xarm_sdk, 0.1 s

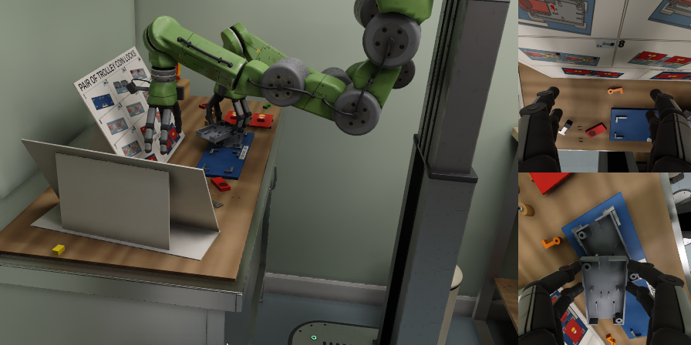R 475 -152 72, 8 -3 -100, -90 43 -9, 62, tips 18 -39 146, 18 39 146, -18 39 146, -18 -39 146. L 591 108 115, 0 0 -100, 0 -100 0, 126, tips 18 74 147, 18 -74 147, -18 -74 147, -18 74 147. Base. Camera 236 1383 621, 8 -91 -41, -99 -11 6
right.set_servo_cartesian([475.1, -151.7, 72.3, -175.0, 0.6, -115.4])
right.set_gripper_position(419)
right.move_thumb(18.5, -39.3, 146.2)
right.move_index(18.4, 38.8, 146.2)
right.move_middle(-18.4, 38.7, 146.2)
right.move_ring(-18.4, -39.4, 146.4)
left.set_servo_cartesian([590.6, 107.8, 115.2, -179.9, 0.2, 0.0])
left.set_gripper_position(850)
left.move_thumb(18.4, 74.0, 146.6)
left.move_index(18.4, -74.1, 146.5)
left.move_middle(-18.4, -74.1, 146.5)
left.move_ring(-18.4, 74.1, 146.5)
base.move(0.0, 0.0, 0.0)

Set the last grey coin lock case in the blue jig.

right.set_servo_cartesian([450.9, -94.8, 72.1, -174.8, -0.4, -101.7])
right.set_gripper_position(319)
right.move_thumb(18.5, -21.2, 142.6)
right.move_index(18.4, 12.2, 140.5)
right.move_middle(-18.4, 12.1, 140.4)
right.move_ring(-18.4, -12.2, 140.7)
left.set_servo_cartesian([590.8, 107.7, 115.0, -179.9, 0.1, 0.0])
